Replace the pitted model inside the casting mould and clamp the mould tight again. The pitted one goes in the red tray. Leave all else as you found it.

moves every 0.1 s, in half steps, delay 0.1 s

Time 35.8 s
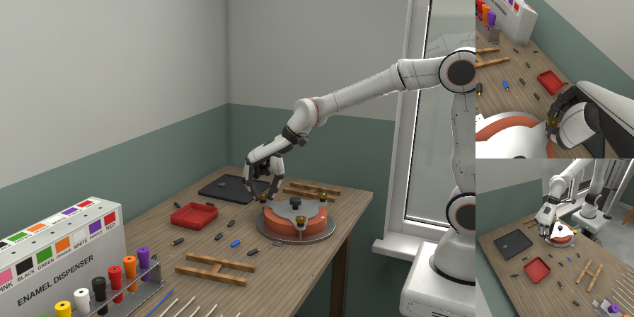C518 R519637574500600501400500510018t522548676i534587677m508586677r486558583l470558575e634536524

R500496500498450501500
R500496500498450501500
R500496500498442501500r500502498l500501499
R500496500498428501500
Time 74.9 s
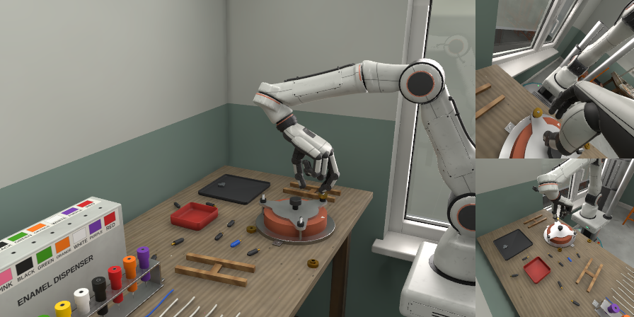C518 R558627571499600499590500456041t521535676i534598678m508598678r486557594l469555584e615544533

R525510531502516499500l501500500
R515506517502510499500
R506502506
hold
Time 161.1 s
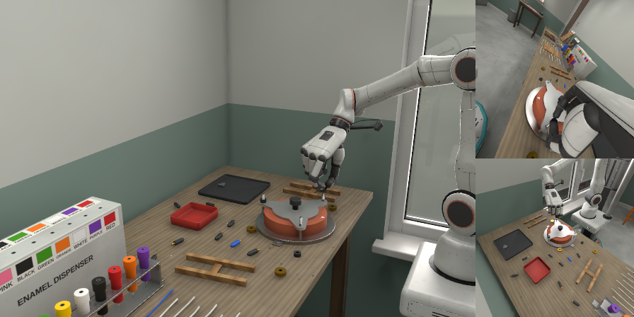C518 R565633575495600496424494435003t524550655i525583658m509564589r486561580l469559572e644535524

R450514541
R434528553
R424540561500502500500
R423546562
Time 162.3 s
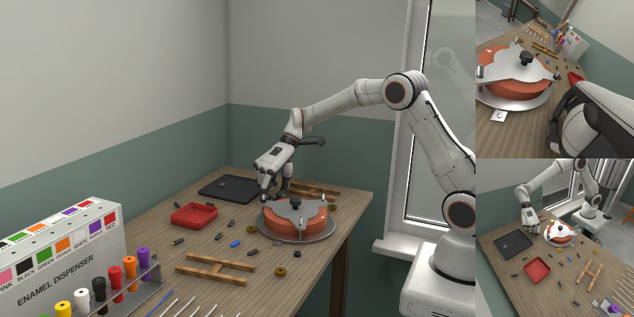C518 R530656603496600495424494436003t524550655i525583657m509564589r486561580l469559572e615555558

R502500499
hold
Rt501510496i502489494
Rt501503499i501496498
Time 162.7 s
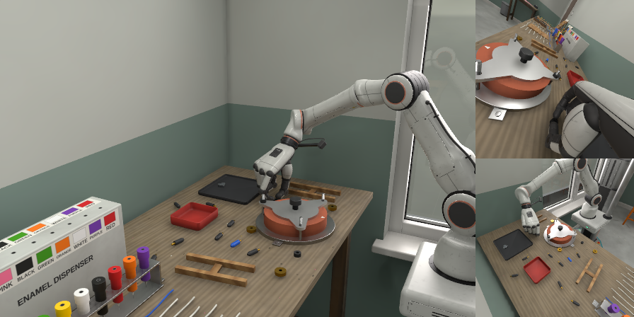C518 R530656604495600496423493436003t524549655i525583657m509564589r486561580l469559572e615554558

Rt500499500i500501500
Rt500498500
Rt500497500i500503500
hold
R502498499t500499500m500498507r500499502l501498505
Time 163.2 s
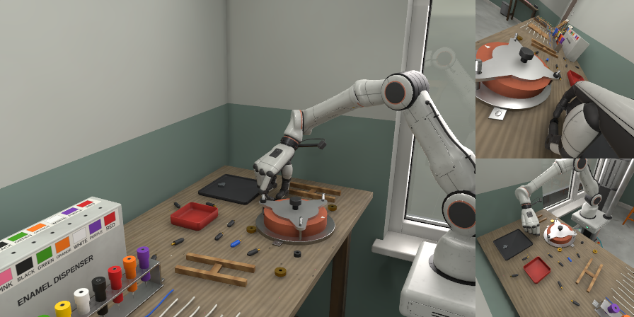C518 R530657604495600496423493436007t524547655i526585657m509564589r486561580l469559572e615554558

Rm500497510r500497509l500498504
Ri499500499m499498512r500498506l501497509
Rt500501500m499500509l500499505
Rm500500503r500498505l501500504
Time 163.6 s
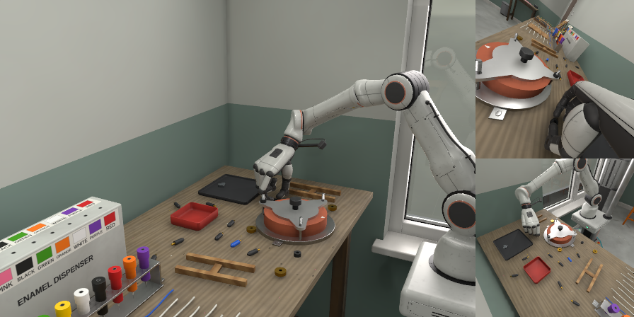C518 R530657604495600496423493436006t524547655i525586657m509561601r486559587l469556580e615554558

Rm500500503l501500502
Rm500500503r500498505l501500502
Rr500500503l500500502
Rm500501502l500500502
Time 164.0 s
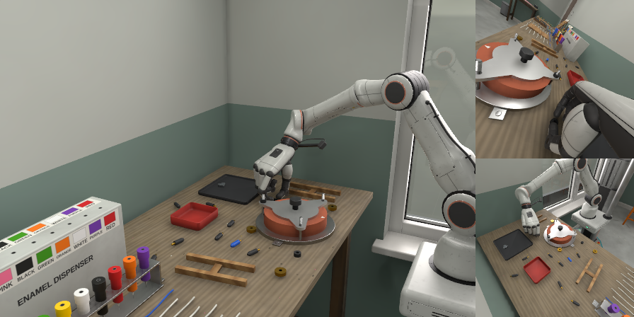C518 R530657604495600496423493436005t525547655i525586657m509561605r486556593l469556583e615554558

R502496499t500497500i500503500r500501502
R502478499l501499501
R500460496i500502500
R493446481
R488446463
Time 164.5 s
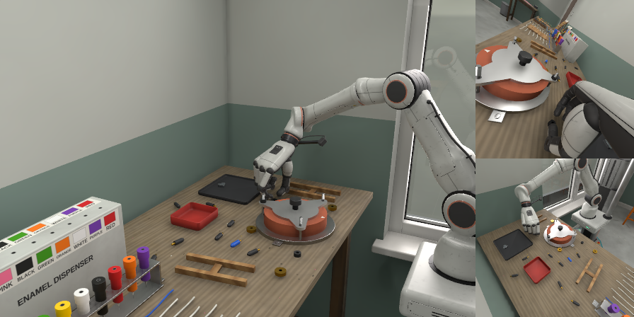C518 R530651603495600496423493436010t524545655i525589657m509562605r486557594l470555584e617552555

R484444445
R479444433500502500500
R476450428
R477460433
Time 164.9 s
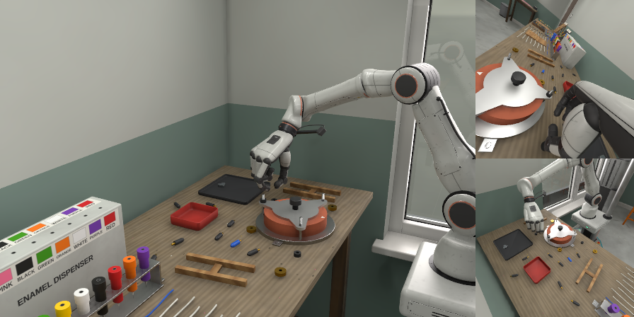C518 R525639591495600496423494437010t524545655i525589657m509562605r486557594l470555584e619546546

R481470439
R486480453
R491494466
R495502480
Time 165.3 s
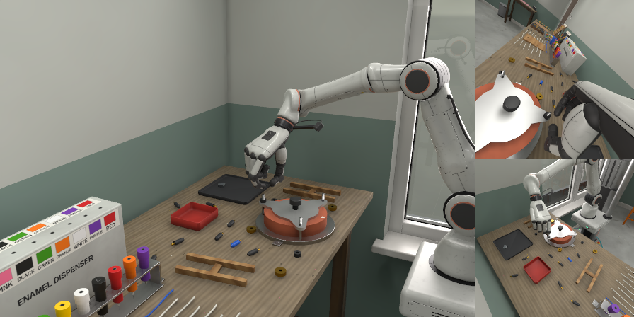C518 R521634579495600496423494437010t524545655i525589657m509562605r486557594l470555584e621543540

R498504492500502500500
R501500497
hold
hold
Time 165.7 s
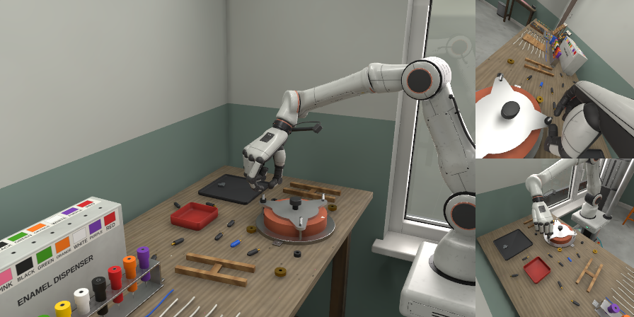C518 R520635577495600497422494438010t524545655i525589657m509562605r486557594l470555584e621543540

hold
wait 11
R497510488
R492524479
R494534482
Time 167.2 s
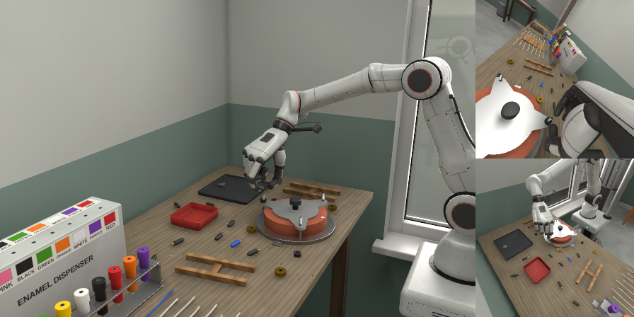C518 R520637575495600496422494438010t524545655i525589657m509562605r486557594l470555584e620543539

R498532492
R502520499
hold
hold
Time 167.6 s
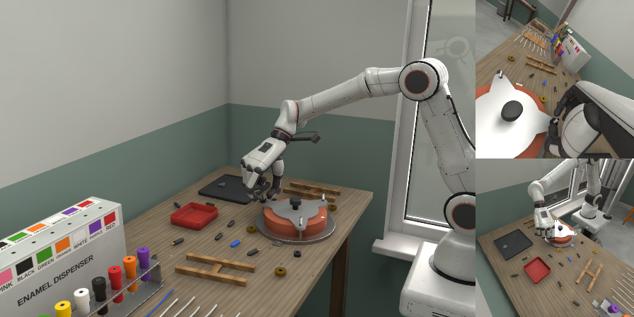C518 R519643574495600496422494438010t524545655i525589657m509562605r486557594l470555584e619544540

hold
Rt500504500i500497500
Rt500506500i500495500
Ri500495500
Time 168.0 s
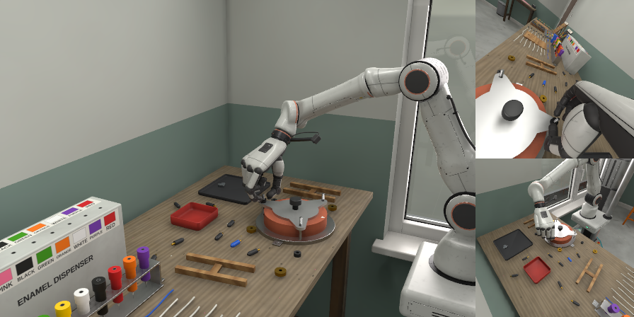C518 R519642574495600496422494438006t524548655i525587657m509562605r486557594l470555584e619544540

Ri501495500
Rt500502500i501495500
Rt500497500i500499500
Rt500502498i500495497m500500498r500500498l500500499
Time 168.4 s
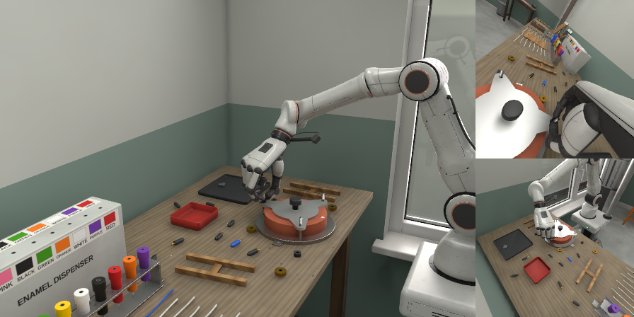C518 R519642574495600496422494438002t525550655i526584658m509562605r486557594l470555584e619544540

Rt501508495i502491494m500499495r500500496l500500496
Rt501512494i502487492r500500496l501501496
Rm500500495r500500496l501501496
Rt501513494i502486493m500500495r500500496l501501496
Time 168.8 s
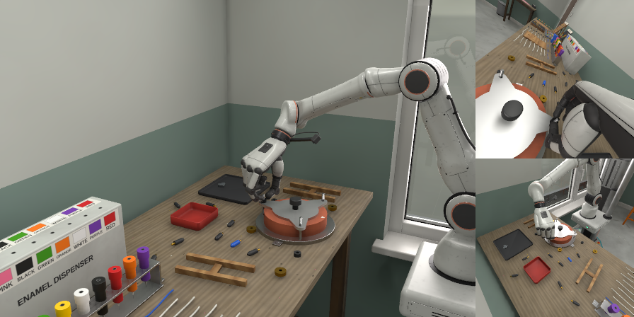C518 R519642574495600496422494438001t524550654i525583657m509561600r486557590l470556580e619544540

Ri503486493r500500496
Rm500500496r499501496l500501497
Rm500500496r499501496l500501497
hold
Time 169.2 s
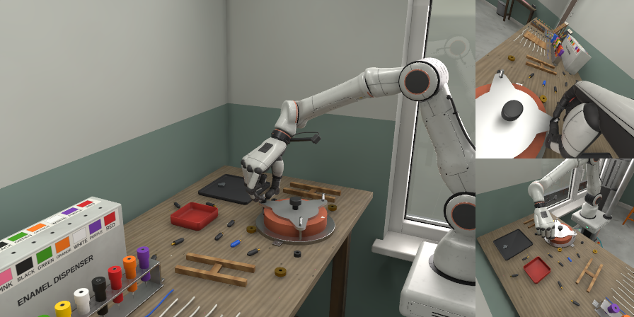C518 R519642574495600497422494438001t524550654i526583657m509561595r486557585l470557576e619544540

Rm500500496r500501496l500501497
hold
Rm500501497r500502497l500501498
hold
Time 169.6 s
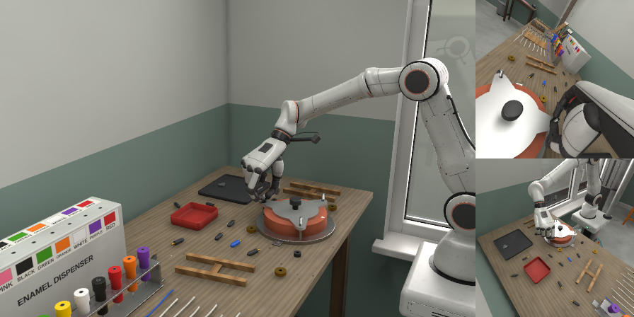C518 R519642574495600496422494438002t524550654i526583657m509562590r486559581l469559573e619544540

Rt502513494m500502499r499502499l500501499
hold
Rr499502499
R503494501
R503490501
R502484499
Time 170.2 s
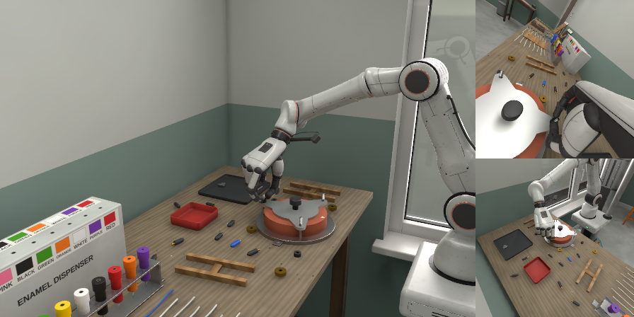C518 R519642574495600496422494438002t524550654i526584657m509564589r485561579l469560572e619544540

R502480499
R503476501
R503476501
R502474499
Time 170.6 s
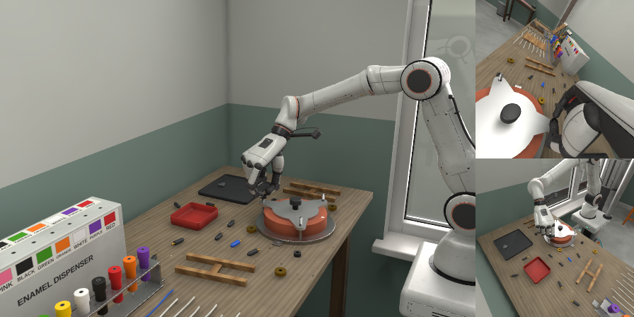C518 R519638574495600496422494438002t524550654i526584657m509564589r485561579l469560572e620543539

R502476499
R502480499
R500484500
R493488504
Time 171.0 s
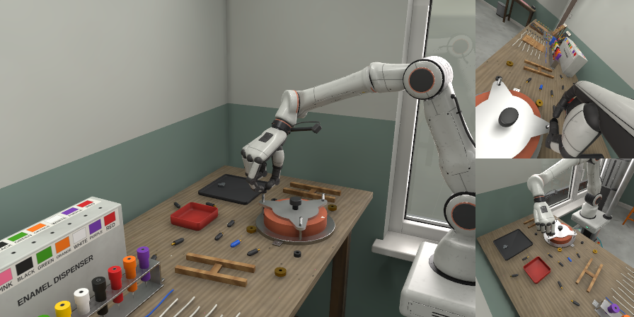C518 R519633574495600497422494438002t524550654i526583657m509564589r485561579l469560572e621543538

R483494510
R466514517
R453534523
R451556524
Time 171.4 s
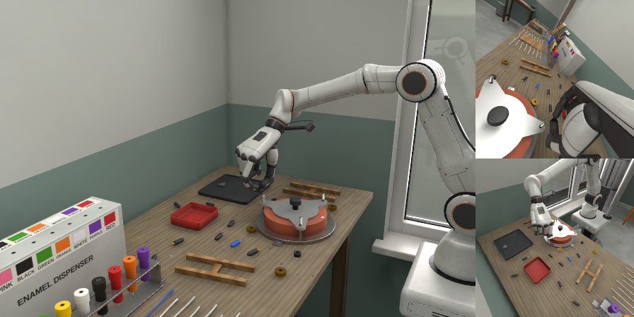C518 R512636578496600496422494438002t524550654i526583657m509564589r485561579l469560572e615547543

R453568523
R465572516
R480566509t503513494
R491552505
